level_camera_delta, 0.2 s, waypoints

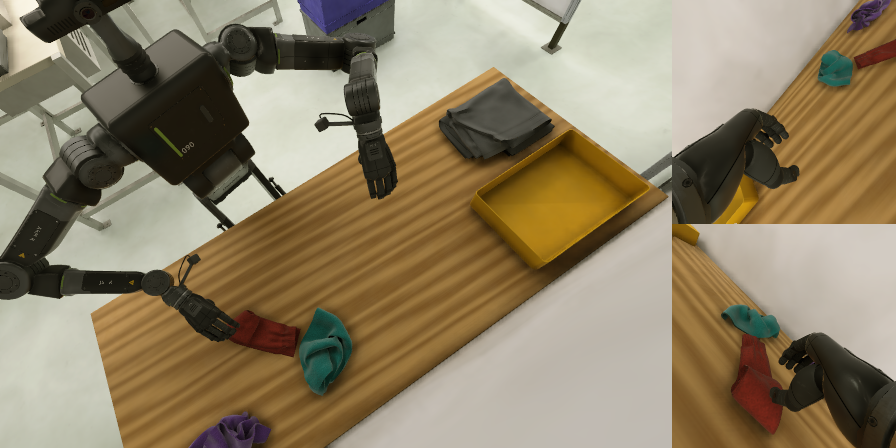R -431 899 111, 35 90 -24, 75 -43 -51, 38, tips 15 20 124, 21 73 126, 4 73 125, -12 73 122, -27 76 109. L -4 718 428, 0 100 0, -23 0 97, 45, tips 15 -17 125, 21 -77 125, 4 -77 125, -13 -76 121, -27 -79 109. Base. Camera 1786, -12 91 40, 99 14 0

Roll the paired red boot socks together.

R491515513495514494501t500499500i500500500m500500500r500500500l500500500 L500500500500500500499t500500500i500501500m500499500r500500500l500500500 B500500500
